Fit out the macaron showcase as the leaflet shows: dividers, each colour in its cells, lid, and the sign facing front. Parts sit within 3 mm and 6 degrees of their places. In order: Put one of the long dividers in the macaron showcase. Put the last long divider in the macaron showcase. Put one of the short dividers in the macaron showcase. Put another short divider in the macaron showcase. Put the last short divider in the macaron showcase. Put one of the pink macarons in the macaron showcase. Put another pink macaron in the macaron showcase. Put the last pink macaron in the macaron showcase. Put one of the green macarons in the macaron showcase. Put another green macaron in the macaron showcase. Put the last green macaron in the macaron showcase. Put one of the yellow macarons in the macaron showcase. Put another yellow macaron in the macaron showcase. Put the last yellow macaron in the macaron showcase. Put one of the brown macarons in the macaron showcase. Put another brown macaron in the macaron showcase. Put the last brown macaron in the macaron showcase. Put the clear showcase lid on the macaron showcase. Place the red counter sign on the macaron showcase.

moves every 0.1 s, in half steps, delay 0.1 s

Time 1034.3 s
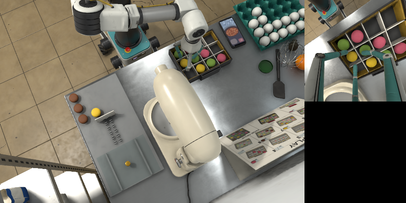C574 R534783379500600500584500445054t500465699i526515698m469518700e445689377

R500472506507500498500i502501500m499501500
R499464510515500498500i503501501m502499500
R499470521525500499500i503502501
R498482534534500499500
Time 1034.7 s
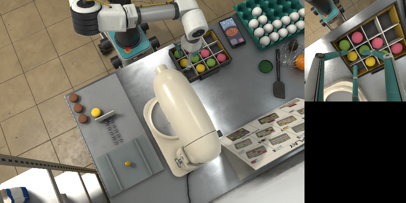C574 R534779380501600505584502445057t500465699i529516699m468519700e443689376

R496494545537500499500m501499500
R495498547534500499500
R496504540525500499500e495526487
R498508528517500499500
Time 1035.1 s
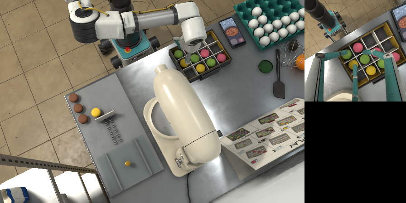C574 R533778389501597526584513447057t500465699i529517699m469518700e441694373

R499510518
R499508510
R500504506
hold
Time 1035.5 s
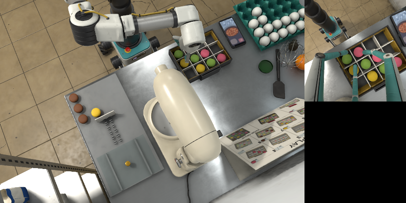C574 R533779392502595531584516448056t500465699i529517699m469518700e441696372

hold
hold
R501506501
R501512501
R501514501
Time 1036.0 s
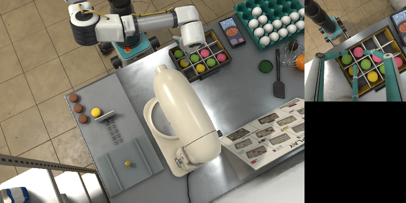C574 R533780392502595531584515448056t500465699i529517699m469518700e441697372

R500512503
hold
R500504503
R500500500
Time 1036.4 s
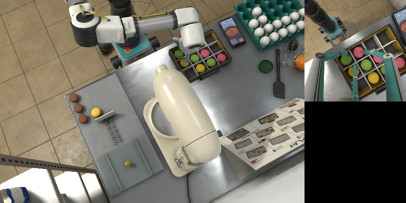C574 R533782392502595531584515448056t500465699i529517699m469517700e441698372

R500500497
R498500496
R498500496
hold
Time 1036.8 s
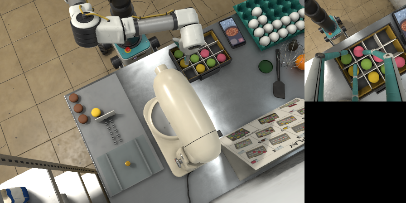C574 R533782391502595531584515448055t500465699i529517699m471517699e441698372

R500498500m498501500
R500494503m497502500
R502490504
R502482504m497501500
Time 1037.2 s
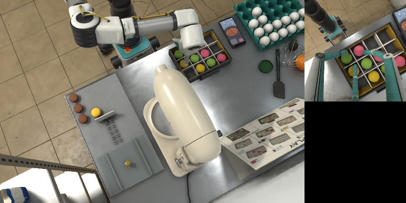C574 R533782390502595531584516448056t500465699i529517699m470517699e441698371

R500478503m500500501
R500478503m501499500
R500482503
hold
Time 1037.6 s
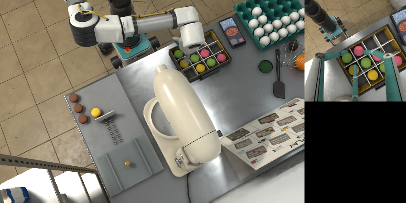C574 R533779391502595531584515448057t500465699i529517699m469518700e440697372

hold
hold
R500490503
R499480501
R490468499500498500500e494484503
